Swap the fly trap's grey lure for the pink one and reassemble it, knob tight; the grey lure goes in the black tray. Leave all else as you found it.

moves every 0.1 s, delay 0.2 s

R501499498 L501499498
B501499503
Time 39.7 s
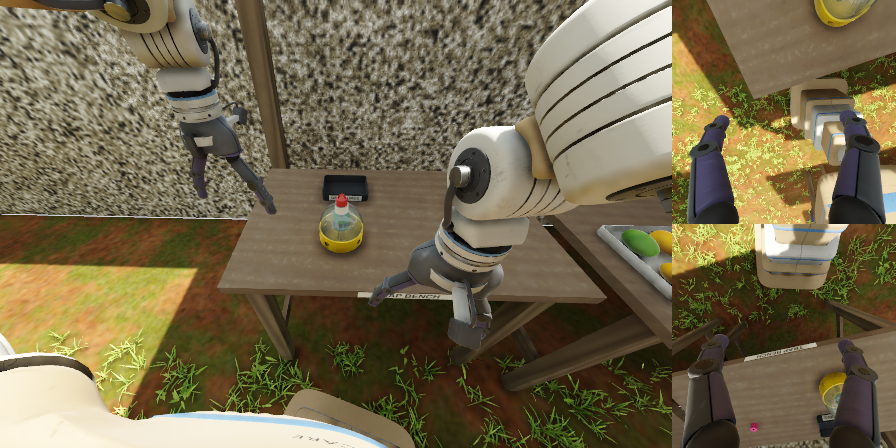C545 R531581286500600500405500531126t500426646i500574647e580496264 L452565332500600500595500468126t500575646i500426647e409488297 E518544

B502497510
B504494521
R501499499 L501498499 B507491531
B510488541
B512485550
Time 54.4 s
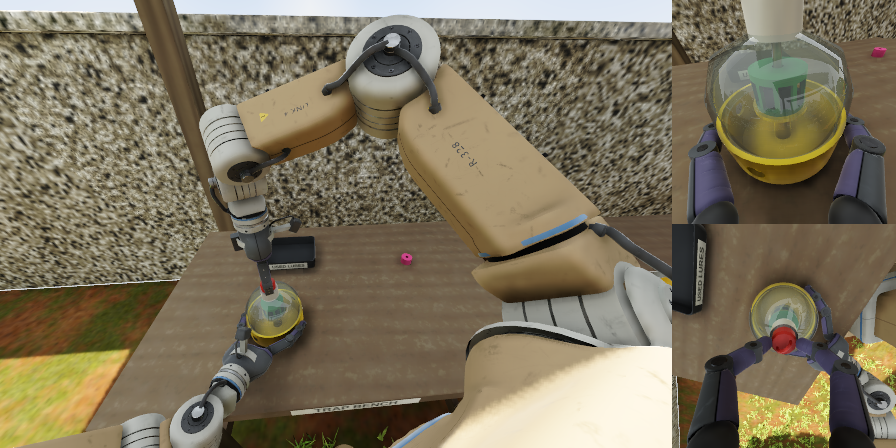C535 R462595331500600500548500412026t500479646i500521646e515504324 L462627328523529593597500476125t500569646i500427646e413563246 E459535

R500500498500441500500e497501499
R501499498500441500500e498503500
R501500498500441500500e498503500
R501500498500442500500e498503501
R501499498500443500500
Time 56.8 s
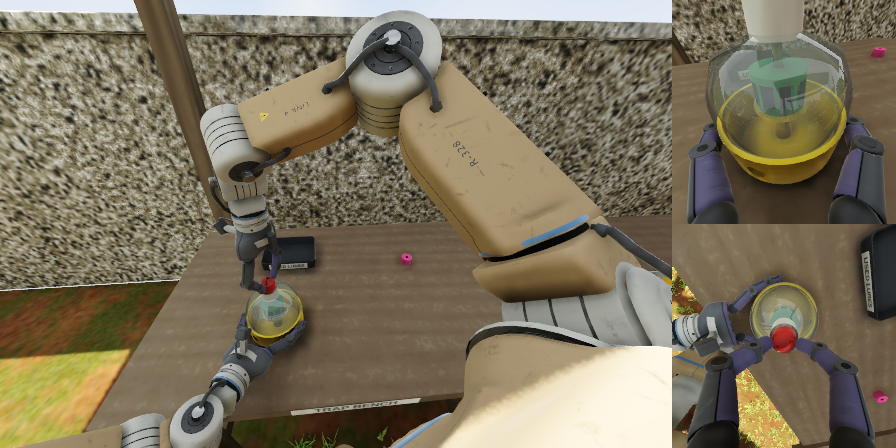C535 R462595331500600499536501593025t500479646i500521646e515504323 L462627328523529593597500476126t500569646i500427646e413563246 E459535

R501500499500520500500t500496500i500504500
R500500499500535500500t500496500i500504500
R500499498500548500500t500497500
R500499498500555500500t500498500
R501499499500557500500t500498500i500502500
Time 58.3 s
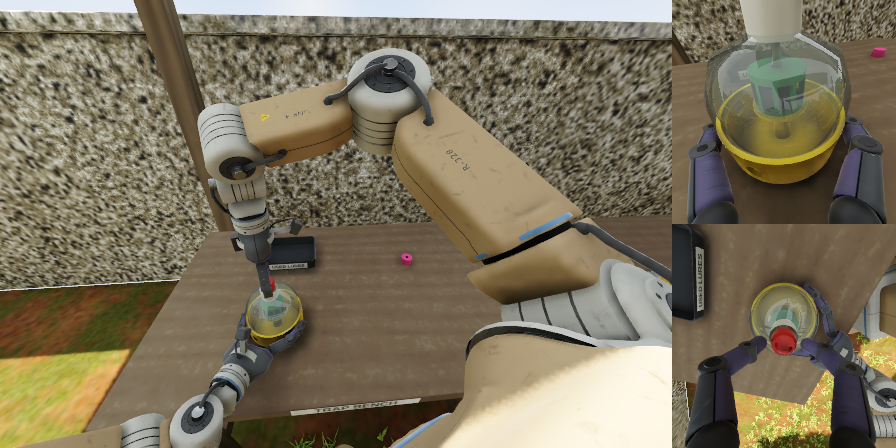C535 R462595331500600500522500402039t500472646i500527646e515510328 L462627328523529593597500476126t500568647i500426646e413562245 E459535

R501499499500559500500e497501499
R500499498500559500500e497501499
R500499498500559500500e497503500
R500499498500558500500e498501499
R501499499500559500500
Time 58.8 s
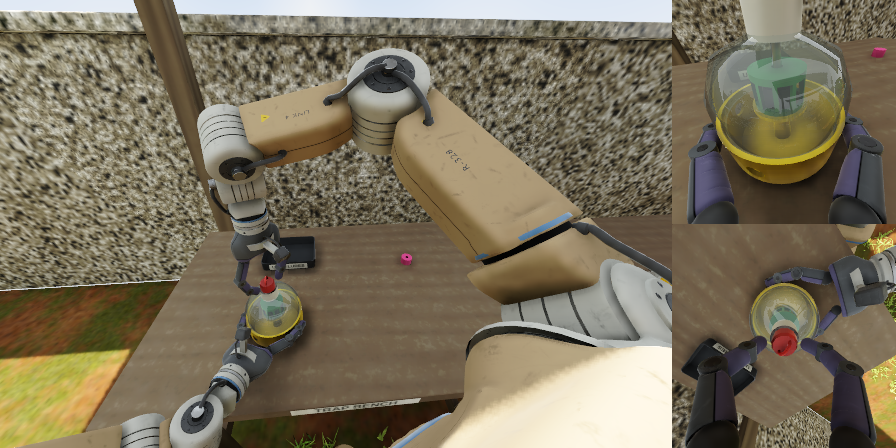C536 R462596331500600500425500434039t500472646i500527646e515510328 L462627328523529593597500476126t500568647i500426646e413563245 E459535

R501499499500555500500e498502500
R501499499500541500500
R500499498500527500500
R500499498500514500500
hold
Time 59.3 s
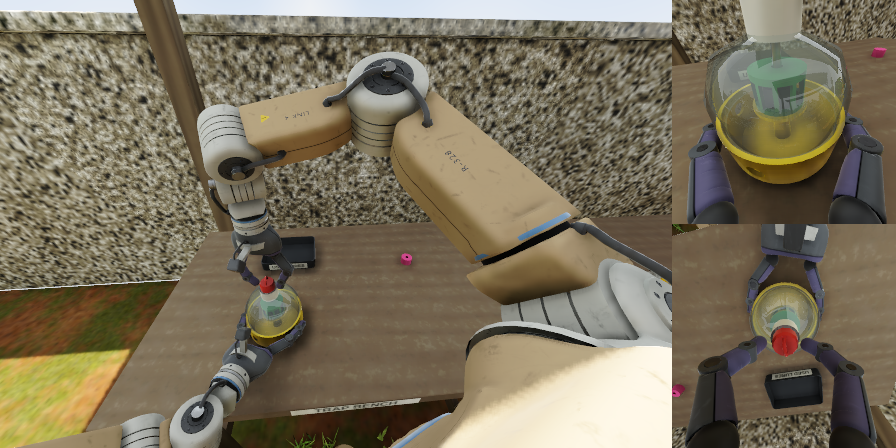C535 R462596331500600500402500520039t500472646i500527646e515511328 L462627328523529593597500476126t500568647i500426646e413563245 E459535

hold
R500499499500499500500t500504500i500496500 Lt500480503i500522506
R500499499500498500500
R500499499500498500500t500504500
R500498499500498500500t500504500i500496500
R500498499500497500500t500504500
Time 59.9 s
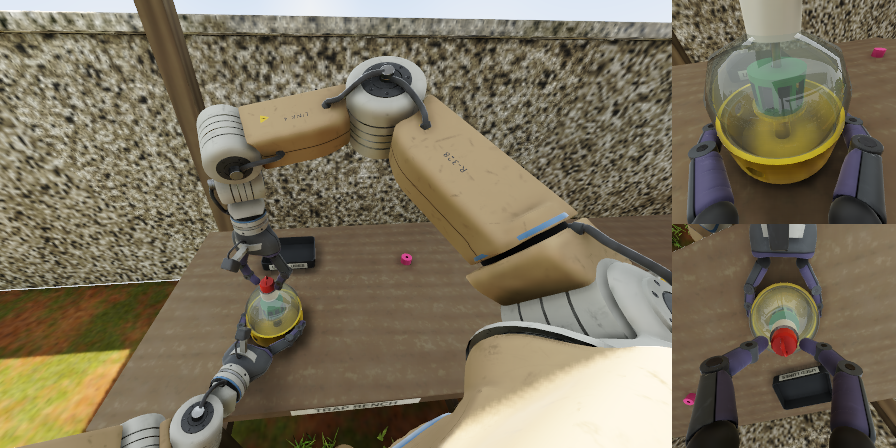C536 R462596331500600500403500526034t500475646i500525646e514512328 L462627328523529593597500476126t500568647i500425646e413563245 E459535

R500498498500496500500t500504500i500496500e498497497
R501499498501490500500t500503499i500495499
R501499498501481500500t500509497i500486496
R500498499500466500500t500514494i500478491
R500498498499452500500t500514494i500476490
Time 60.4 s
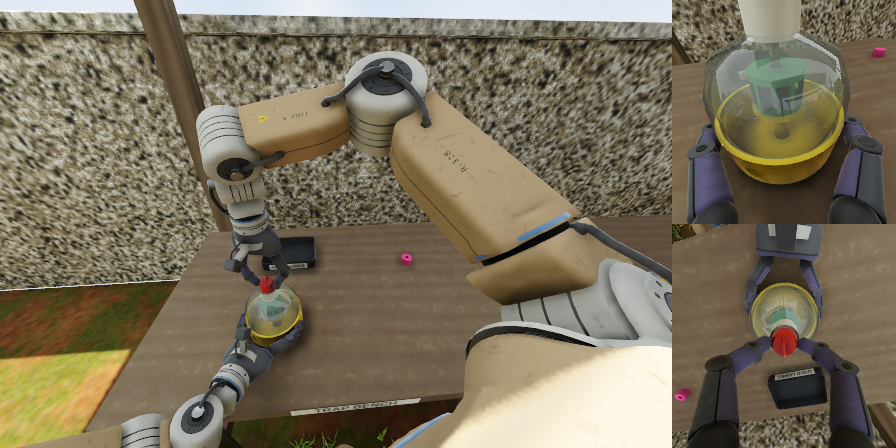C536 R462596331500600500401500517028t500478646i500523647e514511328 L462627328523529593597500476126t500567647i500425646e413563245 E459535

R501498498500445500500t500516494i500476490e499490492
R501498498500442500500i500477491
R500497499500443500500
R500497499500442500500
R501498499500443500500e499500499
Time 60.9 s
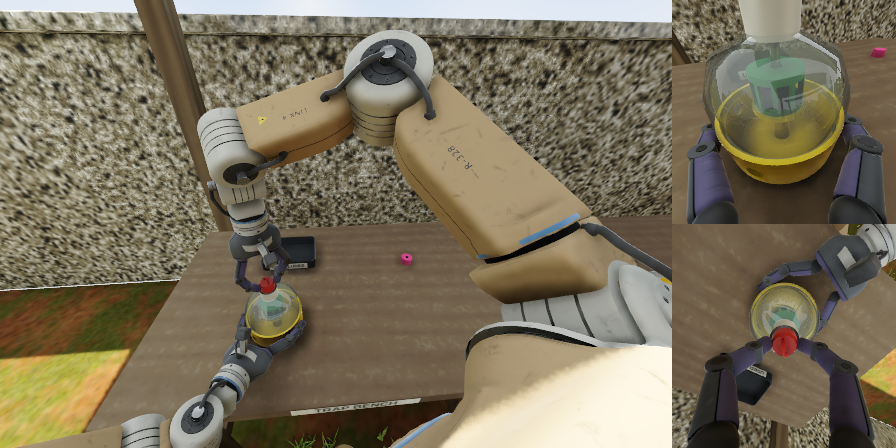C536 R462596331500600500422500437025t500479645i500521646e514506325 L462627328523529593597500476126t500567647i500425646e413563245 E459535

R501498498500441500500e499503502
R501498498500443500500
R501498499500442500500e499502500
R500497498500443500500
R500497498500442500500e499502500
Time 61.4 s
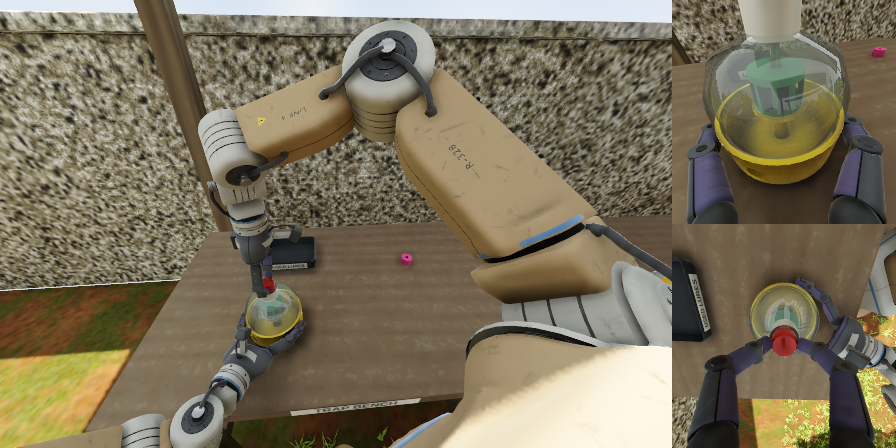C536 R462596331500600500518500402025t500479645i500521646e514505323 L462627328523529593597501476126t500567647i500425646e413563245 E459535

R501497499500441500500e499502501
R501498499500442500500e499502501
R501498499500442500500e498500499
R501498498500442500500e498502500
R501497498500441500500
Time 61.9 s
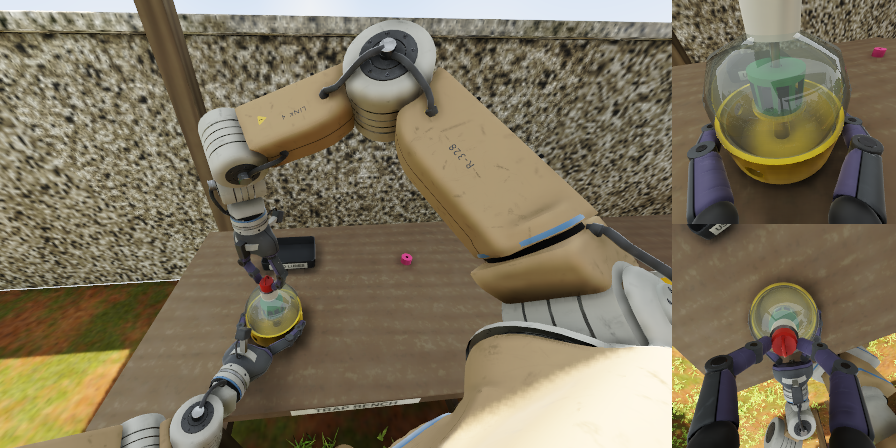C536 R462596331500600500595500468025t500479645i500521646e514505324 L462627328523529593597501476126t500567647i500425646e413562245 E459535

R501497499500443500500e498500499
R500498499500442500500e498502500
R500498499500442500500e498502500
R501497498500444500500e499501500
R501497498500447500500
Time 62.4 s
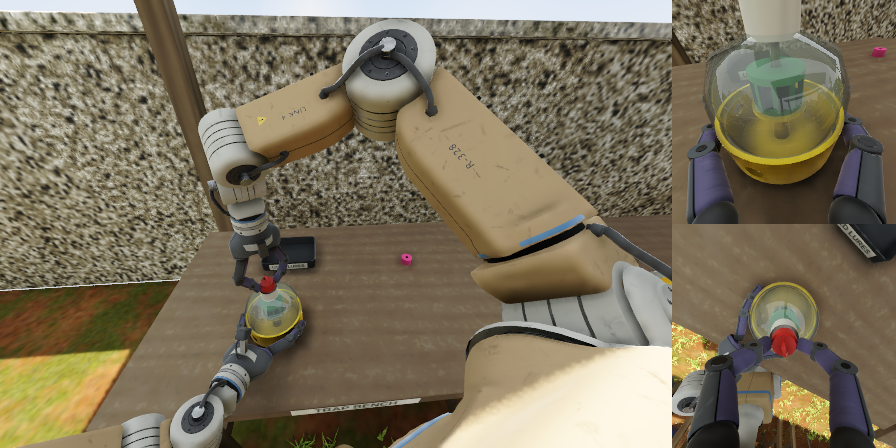C535 R462596331500600500580500560025t500479645i500521646e514505324 L462627328523529593597501476126t500567647i500425646e413563245 E459535

R501498499500458500500
R500498499500472500500
R500497498500486500500
hold
hold
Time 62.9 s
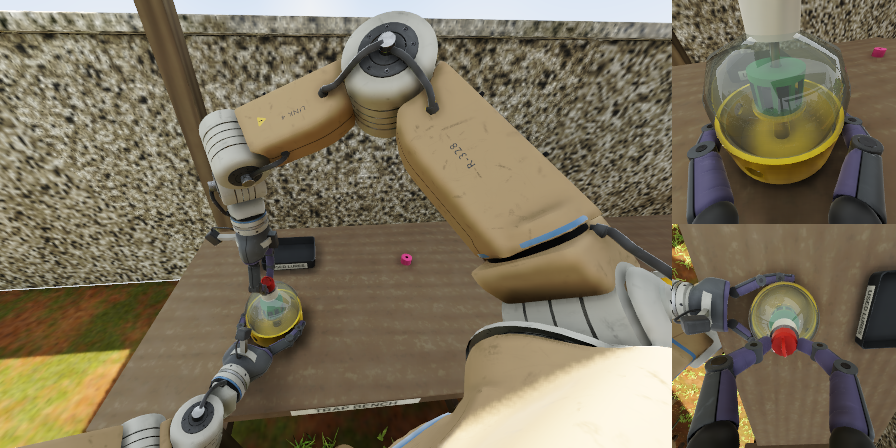C536 R462596331500600500499500600025t500479645i500521646e514504322 L462627328523529593597501476126t500567647i500425646e413563245 E459535

hold
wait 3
R500496499
hold
hold
hold
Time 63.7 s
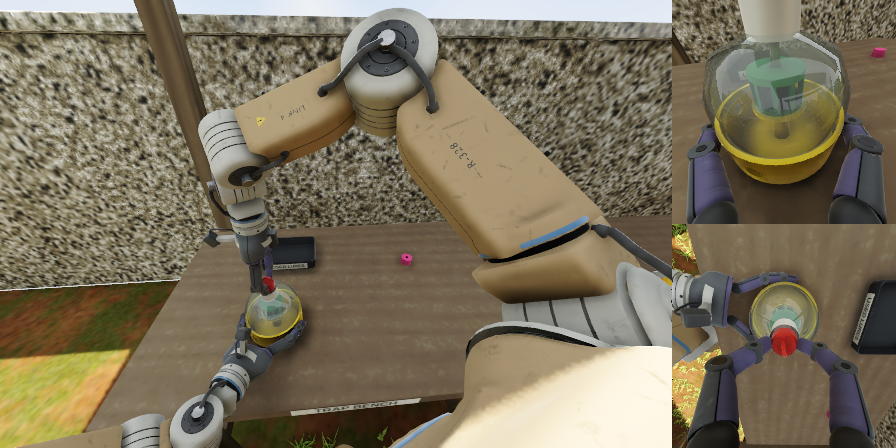C536 R461596331500600500495500600025t500479645i500521646e514503322 L462627328523529593597500476126t500567647i500425646e413563245 E459535

R501497498500501501500t500508497i500488496
R501497498500503500500t500499500i500499500
R501497499500510500500t500498500i500502500
R500498499500520500500t500496500i500504500
R500498498500535500500t500496500i500504500
R500499498500548500500i500503500
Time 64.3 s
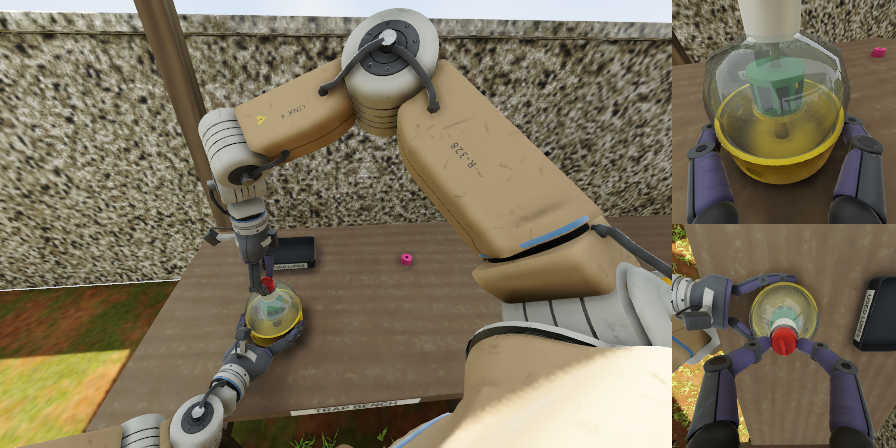C536 R462595331500600500502500600029t500477646i500523647e514504322 L462627328523529593597500476126t500567647i500425646e413563245 E459535

R501499499500554500500t500498500i500502500
R501499499500558500500i500502500
R501499498500558499500t500499500
R501499498500558499500t500499500
R500499499501558500500e497506501
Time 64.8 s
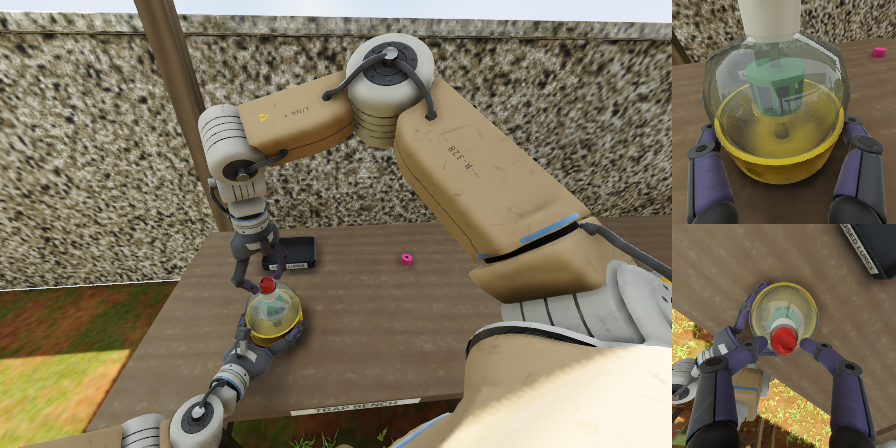C536 R461595331499600500577501563037t500473646i500527646e515508326 L462627328523529593597500476126t500567647i500425646e413563245 E459535

R500499499501558500500
R501498498500558500500e497501499
R501498498500559500500e497498497
R500499498500558500500e497500498
R500499499500559500500e497501499
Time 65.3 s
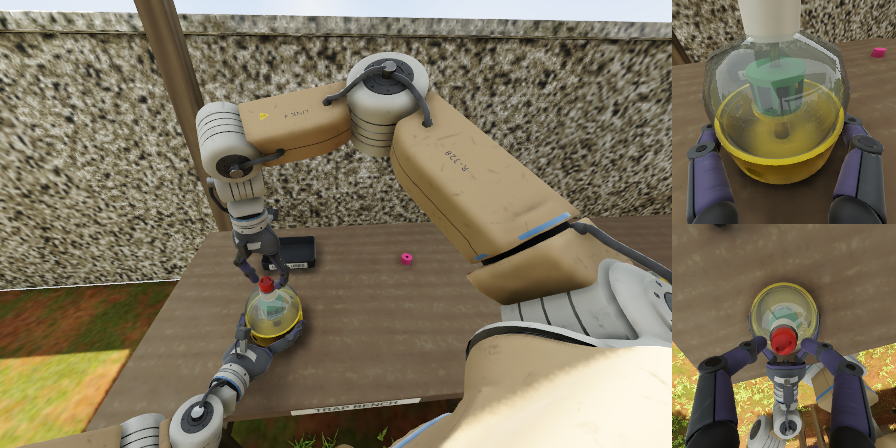C536 R462595331500600500592500461039t500472646i500528646e515511328 L462627328523529593597500476126t500567647i500425646e413562245 E459535

R500499499500559500500
R501498498500559500500e497501499
R501499498500558500500e499499498
R500498498500558500500e498500498
R500499499500559500500e497501498
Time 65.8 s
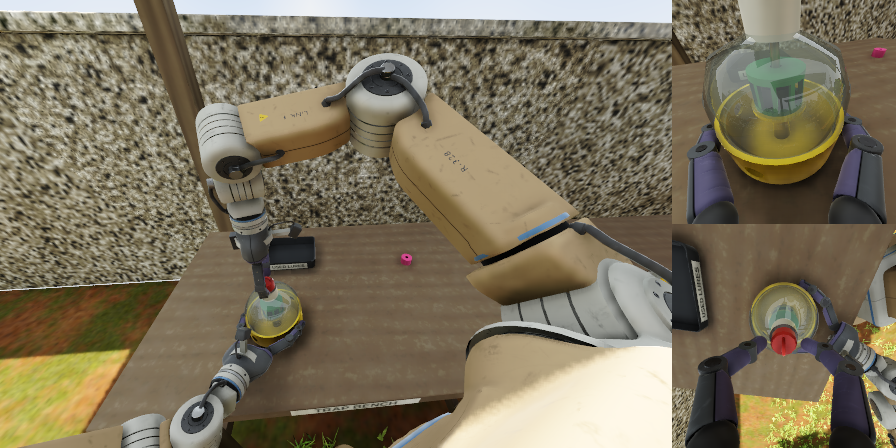C536 R461595331500600500509500400039t500472646i500528646e514511328 L462627328523529593597500476126t500567647i500424645e413563245 E459535

R501499499500559500500e498501499
R501499499500558500500e498502500
R500498499500558500500e498502500
R500498498500558500500e498502500
R501499498500554500500e498500499
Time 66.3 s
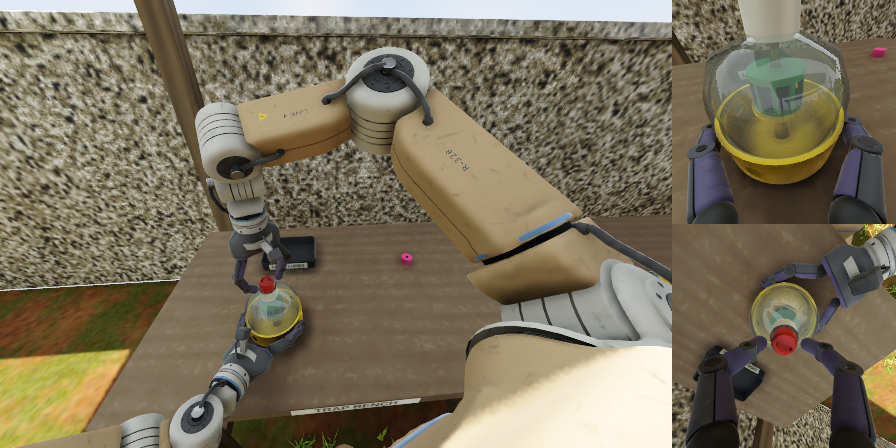C536 R462595331500600500416500445039t500472646i500528646e514510327 L462627328523529593597500476126t500567647i500424646e413562245 E459535

R501499499500542500500
R501498499500528500500
R501499499500514500500
R500499498
hold
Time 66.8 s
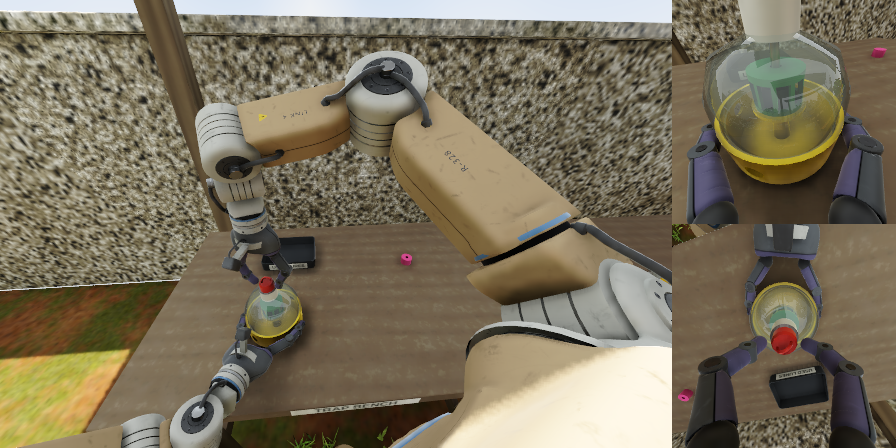C535 R461595331500600500403500526039t500472646i500528646e514511328 L462627328523529593597500476126t500567647i500424645e413563245 E459535

hold
hold
hold
R501500498
hold
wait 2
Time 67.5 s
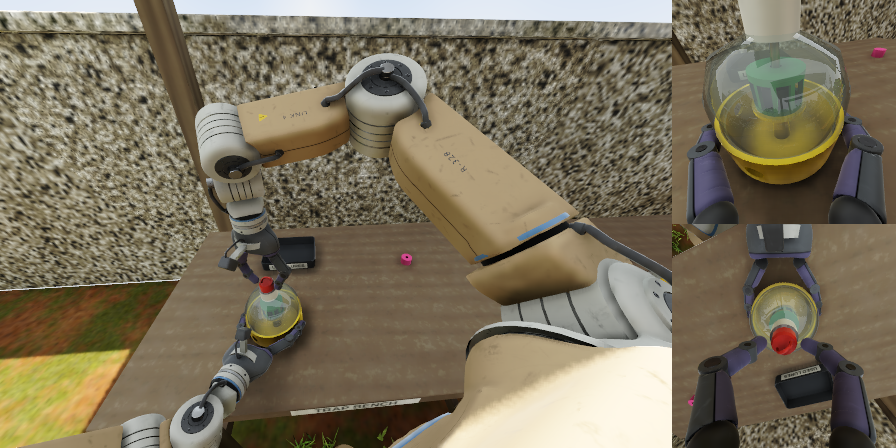C536 R461595331500600500405500530039t500472646i500528646e514511328 L462627328523529593597500476126t500567647i500424645e413563245 E459535

R501499499500499500500t500504500i500495500
R501499498500498500500
R501499498500498500500t500504500
R500498498500497500500t500504500i500495500
Rt500504500i500501500
R501499498500496500500t500504500i500501500
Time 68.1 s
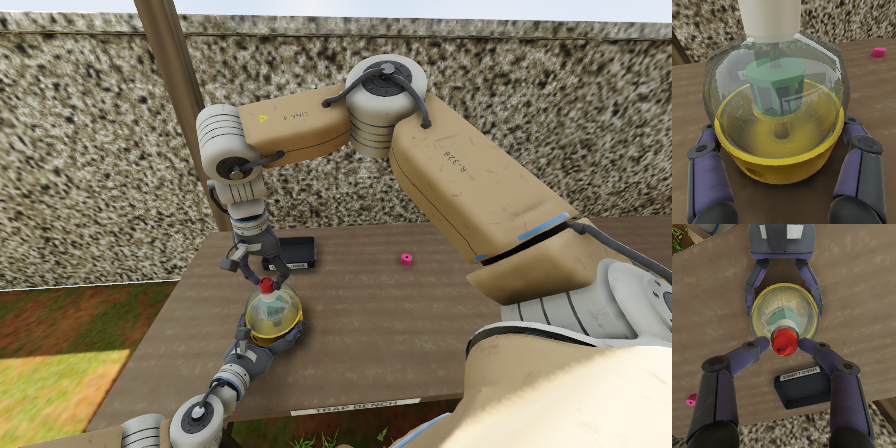C536 R462596331500600500404500528032t500475646i500524647e514511328 L462627328523529593597500476126t500567647i500424645e413563245 E459535

R501499499500490500500t500503499i500493498
R500499499501481500500t500508497i500482494e499496496
R500498499501465500500t500513495i500474491
R500498498500452500500t500515494i500476490
R501498498500446500500t500516494i500476491e499491493
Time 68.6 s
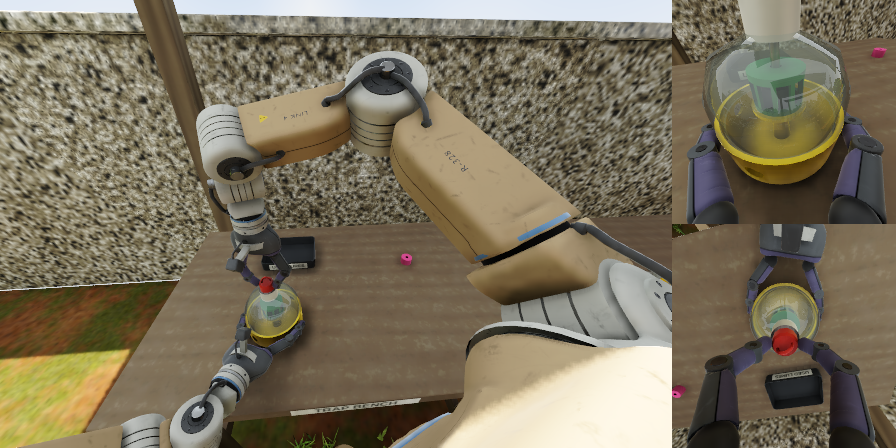C536 R462596331500600500401500511027t500479646i500522646e514510327 L462627328523529593597500476126t500567647i500424645e413563245 E459535

R501498499500444500500
R501498499500443500500
R500498498500441500500
R500498498500441500500e499500499
R501498498500441500500
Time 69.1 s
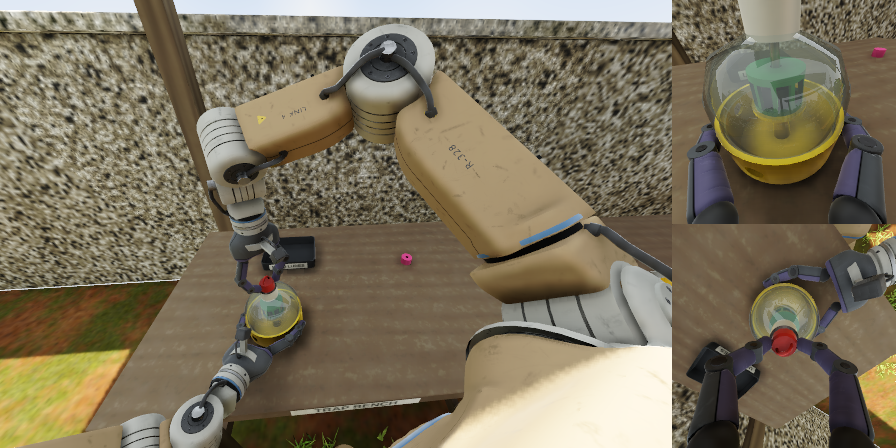C536 R462596331500600500435500424025t500479645i500521646e514505324 L462627328523529593597500476126t500567647i500425645e413563245 E459535

R501498499500442500500e499501500
R501498499500442500500e498503501
R500498498500442500500e498503501
R500498498500441500500e498502500
R501498498500441500500e498502500
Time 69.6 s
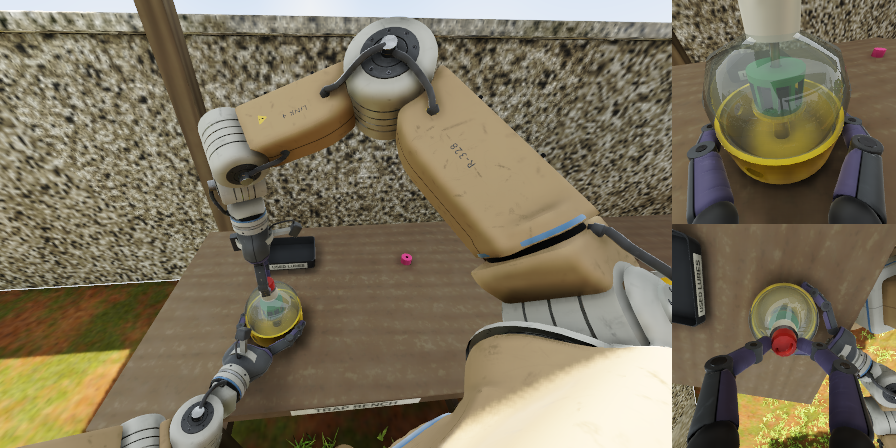C536 R462595331500600500526500404025t500479645i500521646e514505324 L462627328523529593597500476126t500567647i500425645e413563245 E459535

R501498499500442500500
R501498499500442500500e498500498
R501498498500441500500e498503501
R501498498500442500500e498503501
R501498499500441500500e498501499
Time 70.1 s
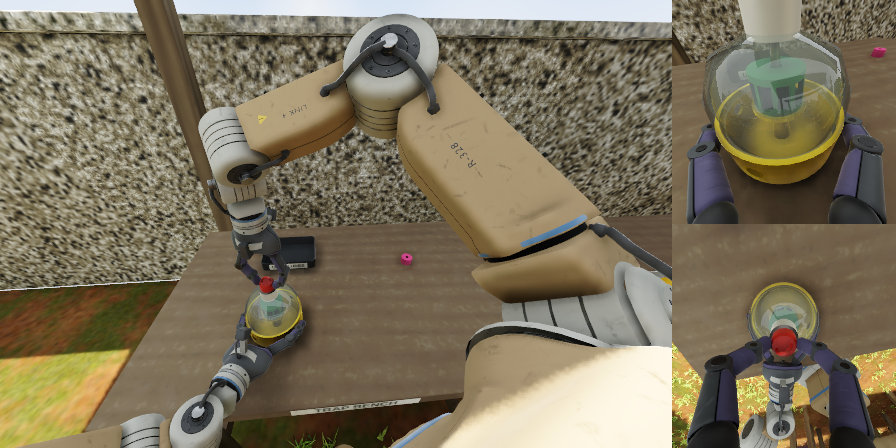C535 R462595331500600500599500489025t500479645i500521646e514504323 L462627328523529593597501476126t500567647i500425646e413562245 E459535

R501498499500442500500e498501500
R500498498500442500500
R500498498500442500500e498501499
R501498498500446500500
R501498499500460500500
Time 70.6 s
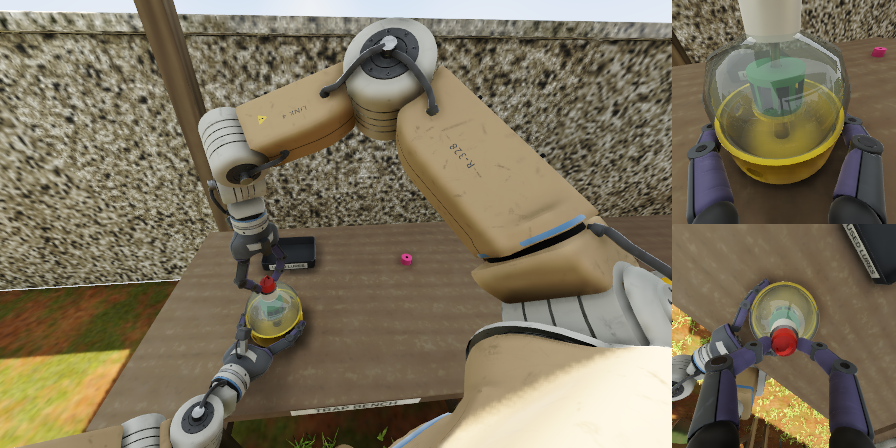C536 R462596331500600500558500582025t500479645i500521646e514504323 L462627328523529593597501476126t500567647i500425646e413563245 E459535

R501498499500473500500
R501498498500485500500
hold
hold
R501498499500502500500t500512496i500482494
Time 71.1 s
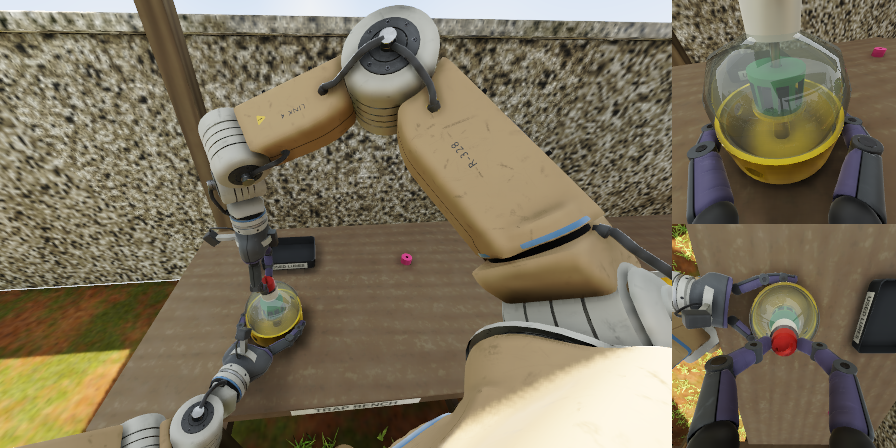C535 R462595331500600500495500600025t500479645i500521646e514503322 L462627328523529593597501476126t500567647i500425646e413562246 E459535

R501498499500504500500t500504499i500494499
R500498499500511500500t500499500i500501500
R500498498500520500500t500497500i500503500
R501499498500536500500t500495500i500504500
R501499498501550500500t500494500i500505500
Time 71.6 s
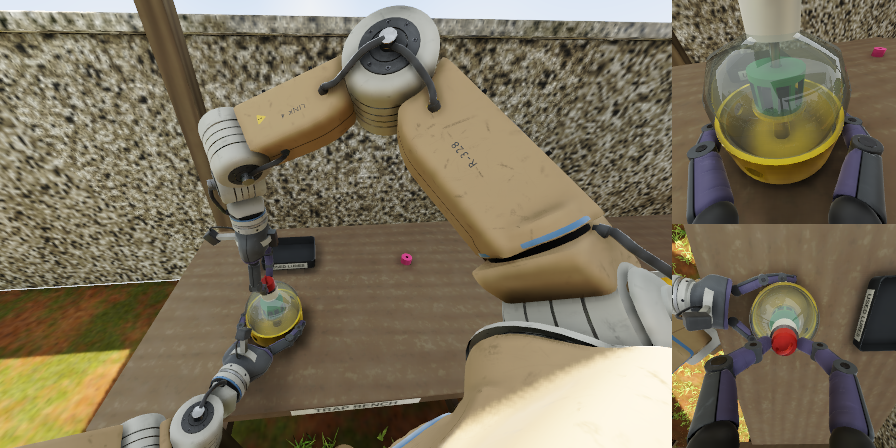C535 R461595331500600500502500600028t500478646i500522647e514503322 L462627328523529593597501476126t500567647i500425646e413562246 E459535

R500499499501557500500t500496500
R500498499500559500500
R501499499500559500500
R501499498500559500500
R500499499501561500500e498506502
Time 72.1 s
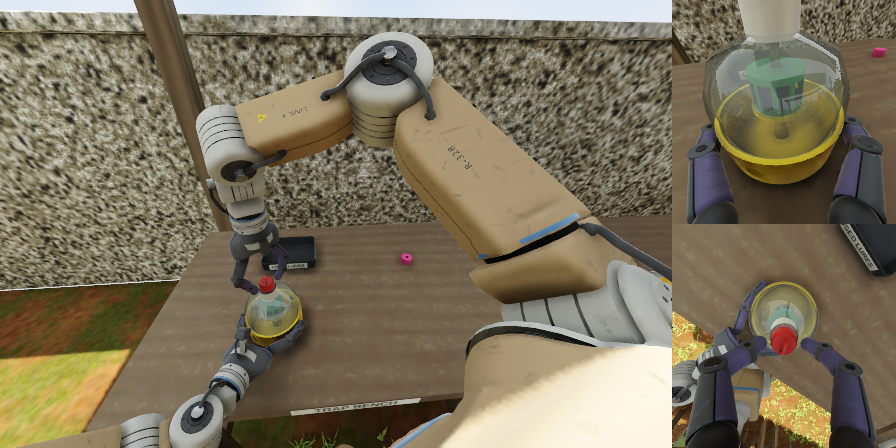C535 R462595331500600500579500561040t500472646i500528647e514508326 L462627328523529593597500476126t500567647i500424645e413563245 E459535

R500499499501561500500
R501498498500559500500e497501499
R501498498500560500500e498497497
R500498498500560500500
R500499498500561500500e497502499
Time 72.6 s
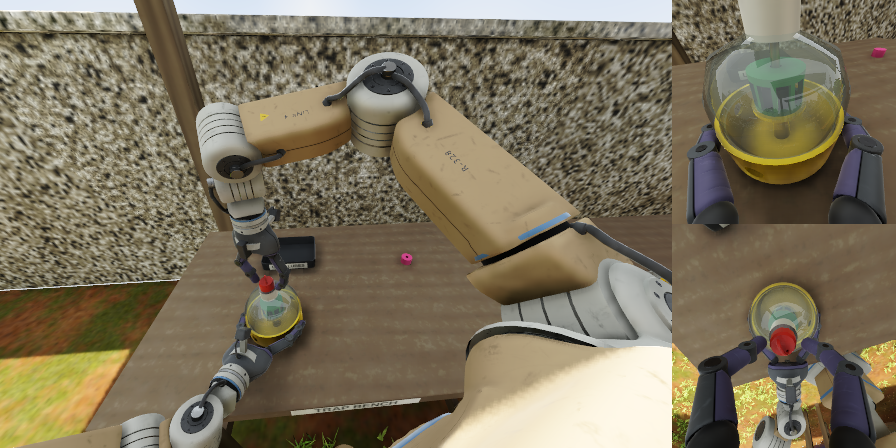C536 R462595331500600500590500457040t500472646i500528647e515511328 L462627328523529593597500476126t500567647i500424645e413562245 E459535

R501499499500559500500e498501499
R501498499500560500500e498500499
R501499499500559500500e498499498
R500499498500560500500
R500499498500560500500e497502499
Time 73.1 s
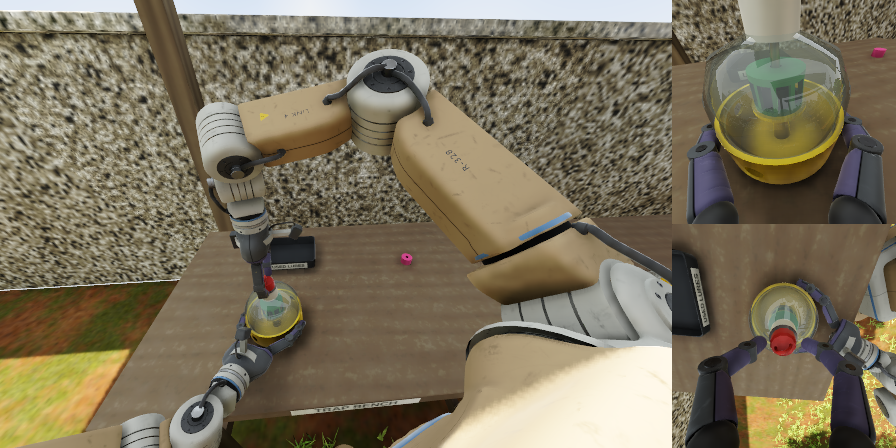C536 R462595331500600500502500400040t500472646i500528647e515510328 L462627328523529593597500476126t500567647i500424645e413563245 E459535

R501499499500561500500e498501499
R501498498500560500500e498501499
R501499498500560500500e498500499
R500499499500560500500
R500498499500560500500e498502500
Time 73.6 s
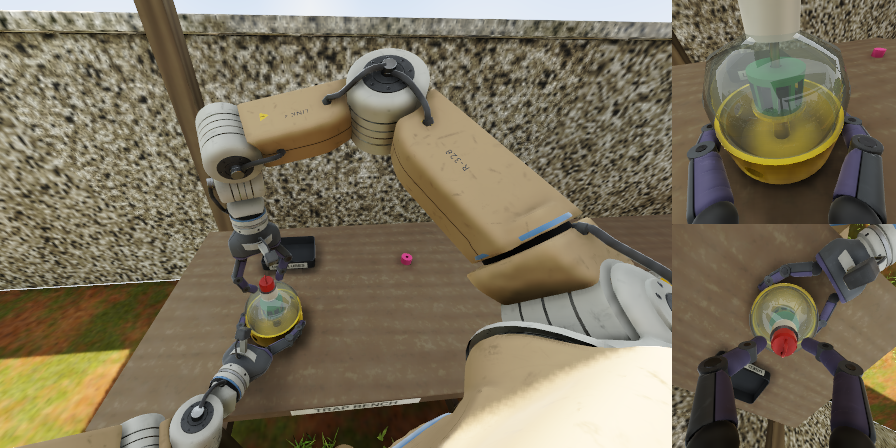C536 R462595331500600500412500453040t500472646i500528647e515510327 L462627328523529593597500476126t500567647i500424645e413562245 E459535

R501499499500559500500
R501498498500556500500e498501499
R500499498500543500500
R500499498500528500500
R501499498500515500500
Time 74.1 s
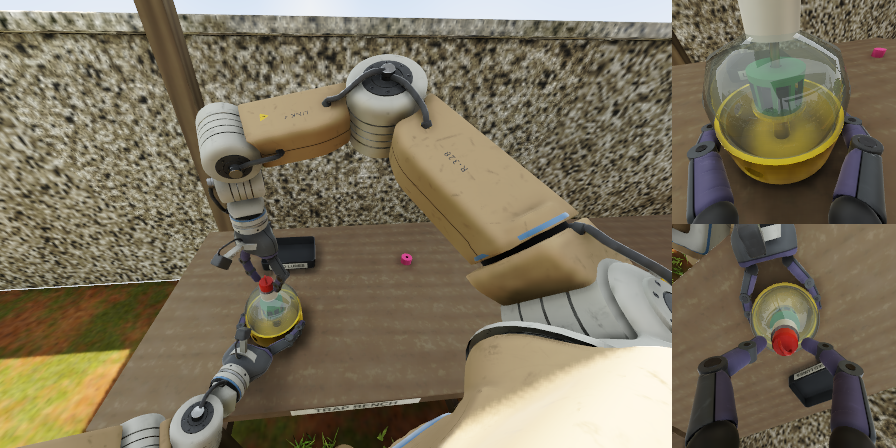C536 R462595331500600500417500556040t500472646i500528647e514511328 L462627328523529593597500476126t500567647i500424645e413563245 E459535

R501499499
hold
hold
R500498499500499500500t500504500i500494499
R500498499500498500500
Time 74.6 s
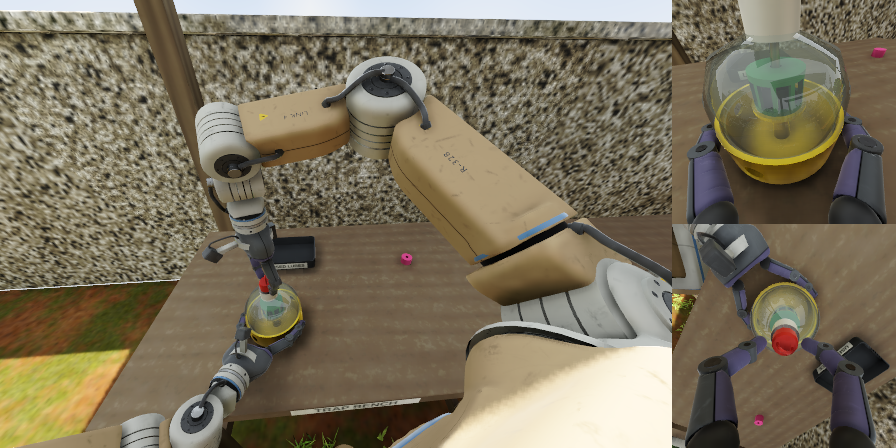C536 R462595331500600500435500576040t500472646i500528647e514512328 L462627328523529593597500476126t500567647i500424645e413562245 E459535

R500499499501497500500t500504500
R500499499501497500500t500504500i500495500
R500498498500498500500t500504500
R501498498500497500500t500499500i500501500e499497498
R501499499500489500500t500505498i500492497e499496497
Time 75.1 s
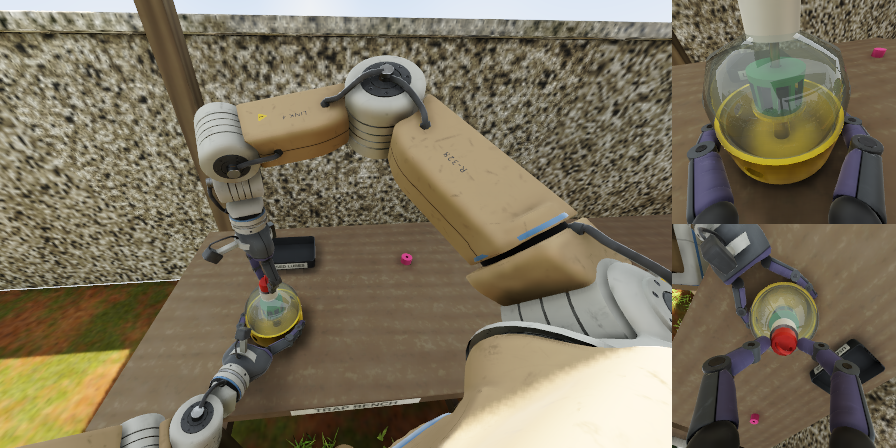C536 R461595331500600500432500574030t500476646i500523646e514512328 L462627328523529593597500476126t500567647i500424645e413563245 E459535

R501499499500480500500t500512496i500482494
R500499498500465500500t500516494i500476491
R500498498500451500500
R501498498500444500500t500516494i500477491
R501498498500442500500e499490492
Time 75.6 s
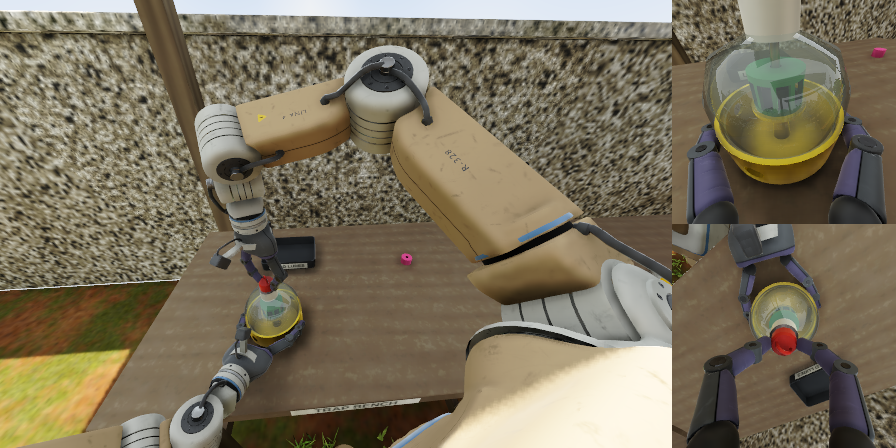C536 R461595331500600500409500541026t500478645i500521646e514510327 L462627328523529593597500476126t500567647i500424645e413563245 E459535

R500498499500441500500
R500498499500440500500
R501498499500442500500e499499498
R501498498500442500500
R501498498500441500500e498502501
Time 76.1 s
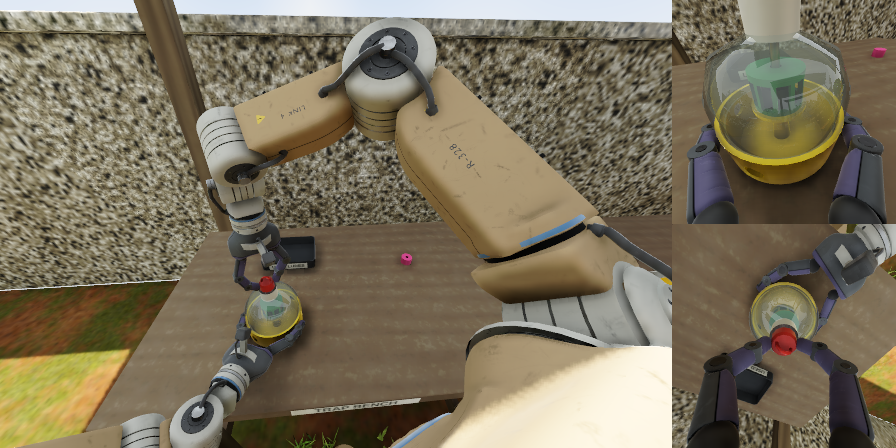C535 R461595331500600500420500439025t500478645i500521646e514505323 L462627328523529593597500476126t500567647i500424645e413563245 E459535

R501498498500440500500e498503502
R500498499500440500500
R500498499500441500500e498502499
R501498498500441500500e498504501
R501498499500441500500e498502500
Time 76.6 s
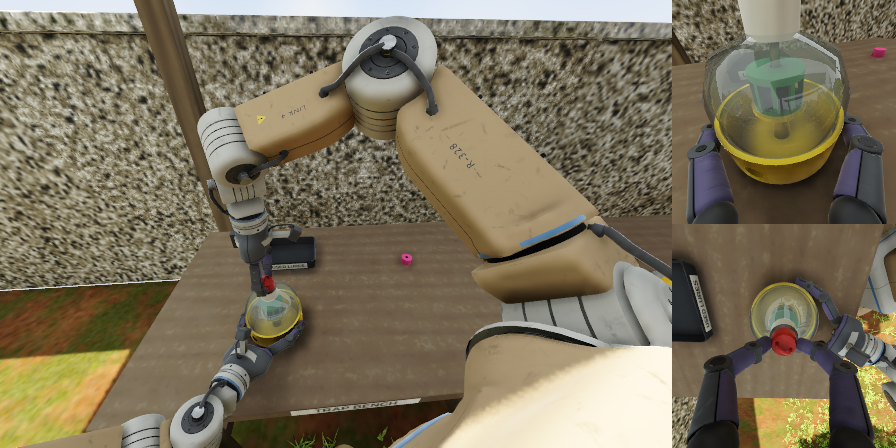C536 R461595331500600500517500401025t500478645i500521646e514505323 L462627328523529593597500476126t500567647i500424645e413563245 E459535

R501498499500441500500e498501499
R500498498500441500500e498501499
R500498498500442500500
R501498499500441500500e498500499
R501498499500441500500e499504502
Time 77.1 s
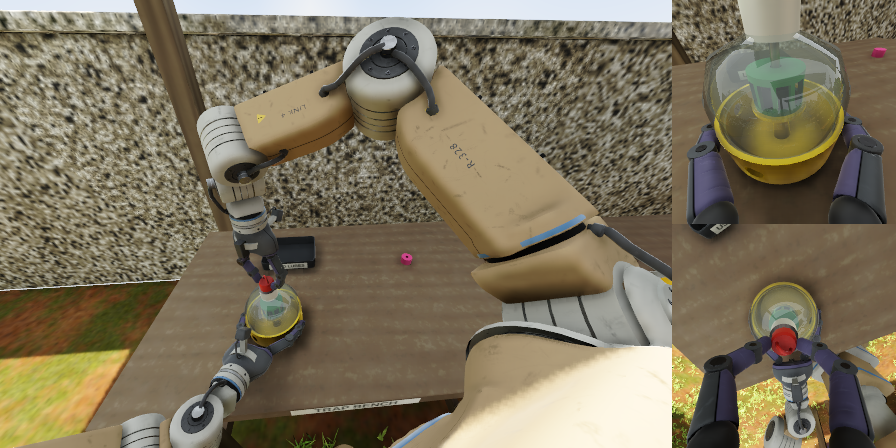C536 R461595331500600500595500469025t500478645i500521646e514505323 L462627328523529593597500476126t500567647i500424645e413563245 E459535

R501498499500442500500
R500498499500443501500e498501499
R500497498500445501500e499502501
R501496498500457500500
R500495498500472500500e498500499
